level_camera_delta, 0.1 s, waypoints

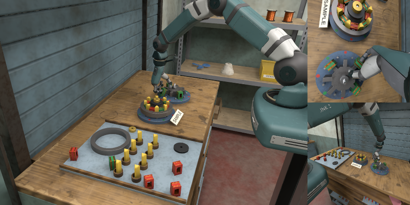R 76 516 1161, 51 80 32, -69 60 -41, 15, tips 29 27 121, 17 71 108, 6 43 74. Base. Camera 571, 1 46 89, 100 -3 0

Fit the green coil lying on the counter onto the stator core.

R500500500500499500500t492499501i500500500m499500501 B500500500
